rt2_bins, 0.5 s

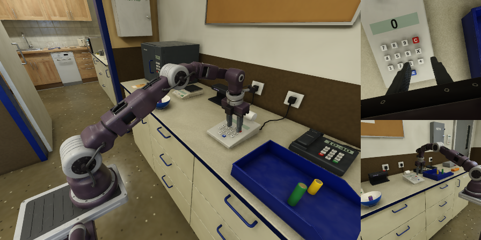R 713 -24 96, 23 0 -97, 0 -100 0, 43. Camera 160 -386 509, 48 71 -53, 83 -56 0

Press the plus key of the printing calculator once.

0 133 129 98 128 128 128 255
